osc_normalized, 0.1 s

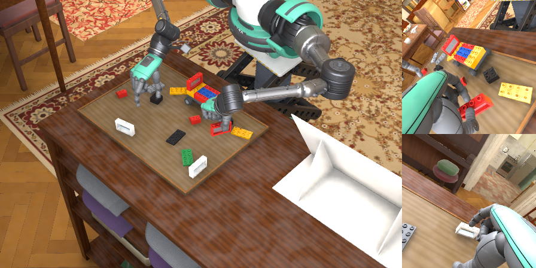R 617 115 928, 15 18 -97, 96 19 18, 47, tips 15 4 124, 15 88 124, 6 44 74, -10 40 66, -21 39 60. L 486 323 901, 1 0 -100, 23 97 0, 4, tips 18 -33 106, 19 -59 108, 6 -45 63, -10 -42 57, -22 -42 51. Base. Camera 1164 1217 1969, -40 -59 -70, -82 57 -1

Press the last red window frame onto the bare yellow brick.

[-0.139, 0.013, 0.038, 0.086, -0.035, -0.072, 0.01, 0.000, 0.000, 0.000, 0.000, 0.000, 0.000, 0.000, 0.000, 0.000, 0.000, 0.000, 0.000, 0.000, 0.000, 0.000, -0.076, -0.102, 0.060, 0.005, 0.000, 0.109, 1.00, 0.000, 0.000, 0.000, 0.000, 0.000, 0.000, 0.000, 0.000, 0.000, 0.000, 0.000, 0.000, 0.000, 0.000, 0.000, 0.000, 0.000, 0.000]
